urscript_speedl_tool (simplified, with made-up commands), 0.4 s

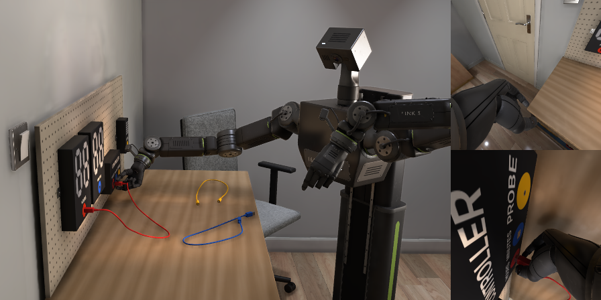R -364 565 1735, -49 1 -87, -3 100 3, 8, tips 12 25 104, 12 54 106, 5 36 61, -8 33 53, -18 33 48. L 209 373 1186, -31 84 45, 50 -26 83, 13, tips 12 -21 104, 13 -57 105, 6 -36 62, -8 -34 55, -18 -32 50. Base. Camera 654, 1 24 97, 100 -3 0

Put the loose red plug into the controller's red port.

right: speedl(in_tool([-0.037, -0.001, -0.031, 0.00, 0.00, 0.00]), a=5)
right: rq_move(229)
right: set_thumb([0.000, 0.000, 0.000])
right: set_index([0.000, 0.000, 0.000])
right: set_middle([-0.001, 0.000, 0.003])
right: set_ring([0.000, 0.002, 0.002])
right: set_little([-0.001, 0.000, 0.002])
left: speedl(in_tool([0.000, 0.000, 0.000, 0.00, 0.00, 0.00]), a=5)
left: rq_move(215)
left: set_thumb([0.000, 0.000, 0.000])
left: set_index([0.000, 0.000, 0.000])
left: set_middle([0.000, 0.000, 0.000])
left: set_ring([0.000, 0.000, 0.000])
left: set_little([0.000, 0.000, 0.000])
set_base([0.000, 0.000, 0.000])
